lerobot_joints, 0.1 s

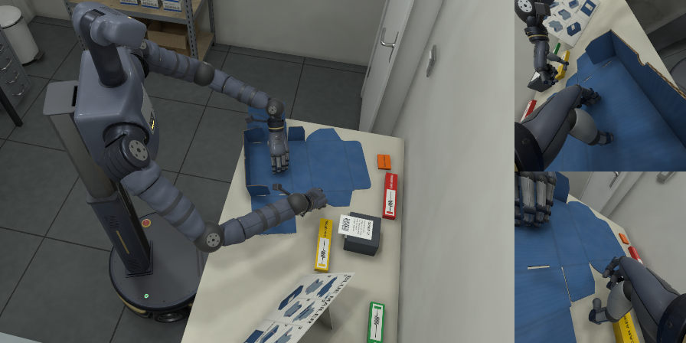R joints 38 28 -43 67 62 -44 -26, 637 -180 31, 9 7 -99, 76 64 11, 28, tips 16 17 107, 16 77 107, 6 44 74, -10 40 66, -21 39 60. L joints 45 21 -59 66 81 -63 -66, 539 57 17, 2 1 -100, 2 100 1, 73, tips 14 -9 126, 21 -99 126, 4 -96 125, -12 -100 122, -27 -98 106. Torso joints 822. Base. Camera 303 -999 1437, 9 58 -81, 99 -15 1
{"right_j1.pos": 37.7, "right_j2.pos": 28.5, "right_j3.pos": -43.3, "right_j4.pos": 67.1, "right_j5.pos": 61.7, "right_j6.pos": -44.1, "right_j7.pos": -26.3, "right_grip.pos": 30, "right_thumb_x.pos": 16.0, "right_thumb_y.pos": 16.8, "right_thumb_z.pos": 106.6, "right_index_x.pos": 16.1, "right_index_y.pos": 76.6, "right_index_z.pos": 107.3, "right_middle_x.pos": 6.1, "right_middle_y.pos": 43.6, "right_middle_z.pos": 74.4, "right_ring_x.pos": -9.8, "right_ring_y.pos": 40.1, "right_ring_z.pos": 65.9, "right_little_x.pos": -21.4, "right_little_y.pos": 38.9, "right_little_z.pos": 59.7, "left_j1.pos": 44.8, "left_j2.pos": 21.0, "left_j3.pos": -58.6, "left_j4.pos": 65.6, "left_j5.pos": 80.6, "left_j6.pos": -63.1, "left_j7.pos": -65.8, "left_grip.pos": 76, "left_thumb_x.pos": 14.0, "left_thumb_y.pos": -9.4, "left_thumb_z.pos": 125.5, "left_index_x.pos": 21.0, "left_index_y.pos": -98.9, "left_index_z.pos": 125.7, "left_middle_x.pos": 4.3, "left_middle_y.pos": -96.5, "left_middle_z.pos": 124.8, "left_ring_x.pos": -12.2, "left_ring_y.pos": -99.6, "left_ring_z.pos": 121.9, "left_little_x.pos": -27.3, "left_little_y.pos": -97.9, "left_little_z.pos": 105.7, "t1.pos": 822.5, "forward.pos": 0.0, "left.pos": 0.0, "turn_left.pos": 0.0}

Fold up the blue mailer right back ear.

{"right_j1.pos": 37.5, "right_j2.pos": 26.4, "right_j3.pos": -43.6, "right_j4.pos": 62.6, "right_j5.pos": 62.8, "right_j6.pos": -42.0, "right_j7.pos": -29.7, "right_grip.pos": 29, "right_thumb_x.pos": 16.7, "right_thumb_y.pos": 16.9, "right_thumb_z.pos": 106.4, "right_index_x.pos": 15.1, "right_index_y.pos": 76.9, "right_index_z.pos": 107.7, "right_middle_x.pos": 6.1, "right_middle_y.pos": 43.7, "right_middle_z.pos": 74.5, "right_ring_x.pos": -9.8, "right_ring_y.pos": 40.0, "right_ring_z.pos": 65.9, "right_little_x.pos": -21.1, "right_little_y.pos": 38.8, "right_little_z.pos": 59.4, "left_j1.pos": 43.9, "left_j2.pos": 20.6, "left_j3.pos": -58.1, "left_j4.pos": 63.0, "left_j5.pos": 81.8, "left_j6.pos": -62.8, "left_j7.pos": -68.7, "left_grip.pos": 91, "left_thumb_x.pos": 14.8, "left_thumb_y.pos": 4.3, "left_thumb_z.pos": 124.3, "left_index_x.pos": 20.9, "left_index_y.pos": -98.7, "left_index_z.pos": 124.9, "left_middle_x.pos": 4.2, "left_middle_y.pos": -98.4, "left_middle_z.pos": 125.3, "left_ring_x.pos": -12.1, "left_ring_y.pos": -100.1, "left_ring_z.pos": 121.7, "left_little_x.pos": -27.9, "left_little_y.pos": -99.1, "left_little_z.pos": 105.0, "t1.pos": 821.5, "forward.pos": 0.0, "left.pos": 0.0, "turn_left.pos": 0.0}
